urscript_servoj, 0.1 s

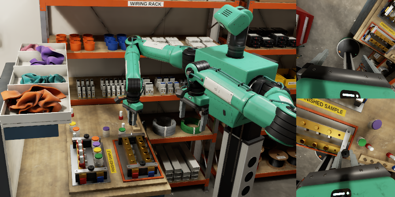R joints 83 77 -105 136 -107 76 53, 374 -331 149, 1 0 -100, 14 -99 0, 25. L joints 106 43 -82 129 110 -97 88, 401 141 395, 0 0 -100, 0 -100 0, 110. Torso joints 769. Base. Camera 1224 999 1039, -52 -74 -43, -83 55 6
servoj([1.4536, 1.3386, -1.8292, 2.3681, -1.8712, 1.3308, 0.9286]) # right
rq_move(197) # right
servoj([1.8449, 0.7467, -1.4398, 2.2487, 1.9278, -1.6870, 1.5363]) # left
rq_move(0) # left
set_torso([0.769])
set_base([0.000, 0.000, 0.0000])

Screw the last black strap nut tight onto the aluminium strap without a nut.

servoj([1.4333, 1.3184, -1.8348, 2.3623, -1.8929, 1.3083, 0.9238]) # right
rq_move(255) # right
servoj([1.8456, 0.7468, -1.4390, 2.2507, 1.9290, -1.6864, 1.5384]) # left
